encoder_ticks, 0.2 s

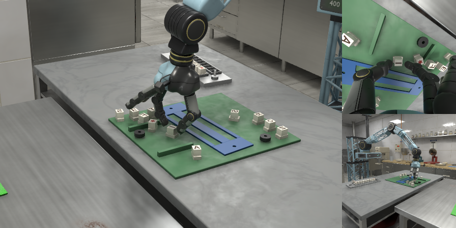R joints -1 61 -15 75 10 44 70, 866 -146 51, 1 -12 -99, 11 -99 12, 30, tips 0 -28 176, 30 125 157, 0 25 178, -30 124 157. Torso joints 653. Camera 1883 733 702, -68 -60 -42, -66 75 2
2037,2748,1872,2899,2163,2545,2843,30,0,-28,176,30,125,157,0,25,178,-30,124,157,653

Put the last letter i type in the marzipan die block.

2037,2753,1873,2899,2164,2537,2843,30,0,-28,176,30,124,157,0,24,178,-30,124,157,653
